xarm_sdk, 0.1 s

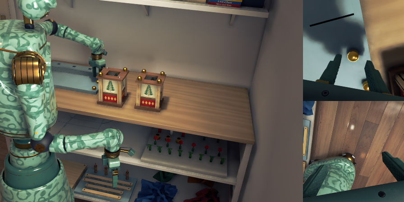R 370 -297 681, 0 0 -100, 0 -100 0, 110. L 413 448 851, 2 0 -100, 52 -85 1, 48. Base. Camera 180 -1328 1625, 29 84 -47, 95 -29 6
right.set_servo_cartesian([370.5, -296.8, 680.7, -180.0, 0.0, 0.0])
right.set_gripper_position(850)
left.set_servo_cartesian([413.4, 448.3, 850.9, 179.4, -0.7, 31.5])
left.set_gripper_position(368)
base.move(0.0, 0.0, 0.0)

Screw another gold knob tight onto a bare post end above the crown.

right.set_servo_cartesian([370.6, -296.8, 680.5, -180.0, 0.0, 0.0])
left.set_servo_cartesian([413.7, 448.8, 836.9, 179.7, -0.5, 31.5])
